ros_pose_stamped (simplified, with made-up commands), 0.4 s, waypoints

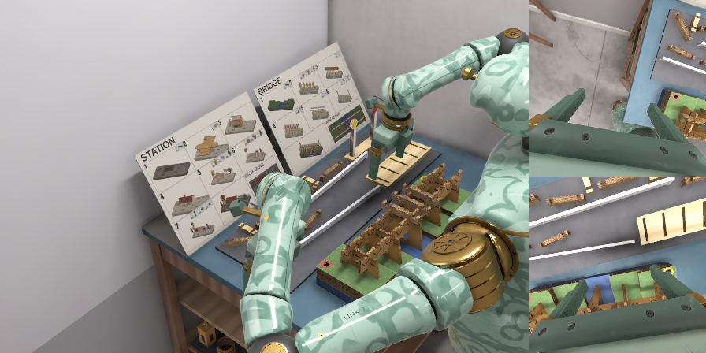R 477 -206 156, 11 0 -99, -2 -100 0, 110. L 426 300 204, 20 0 -98, -1 -100 0, 110. Base. Camera -145 908 1037, 55 -59 -59, -75 -66 -5
right_pose: {position: {x: 0.4767, y: -0.2057, z: 0.1563}, orientation: {x: -0.998, y: 0.012, z: -0.054, w: 0.000}}
right_gripper: {position: 0.1097}
left_pose: {position: {x: 0.4264, y: 0.2999, z: 0.2037}, orientation: {x: -0.995, y: 0.003, z: -0.103, w: 0.000}}
left_gripper: {position: 0.1100}
base: {forward: 0.0000, left: 0.0000, turn_left: 0.000}

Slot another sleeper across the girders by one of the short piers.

right_pose: {position: {x: 0.6143, y: -0.2370, z: 0.1062}, orientation: {x: -0.990, y: 0.000, z: -0.140, w: 0.001}}
left_pose: {position: {x: 0.4263, y: 0.2999, z: 0.2038}, orientation: {x: -0.995, y: 0.003, z: -0.103, w: 0.000}}
base: {forward: 0.0002, left: 0.0000, turn_left: 0.000}
